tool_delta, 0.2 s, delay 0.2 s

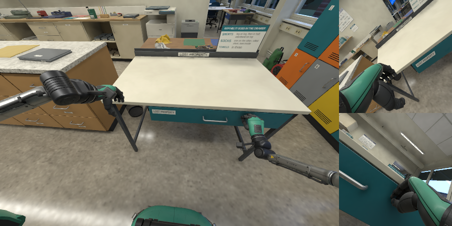R 428 522 435, 9 53 84, 5 -85 53, 0, tips 14 42 123, 21 51 125, 4 49 125, -13 51 122, -28 53 109. L -228 329 350, 1 99 13, -12 13 -98, 63, tips 15 -8 124, 21 -86 125, 4 -86 125, -12 -85 122, -28 -88 109. Base. Head 6 36. Camera 1231, -1 73 68, 100 2 0

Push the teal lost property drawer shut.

R500502506500500500501t500502499i500501500m500500500r500500500l500500500 L500500500t500500500i500500500m500500500r500501500l500501500 E499500
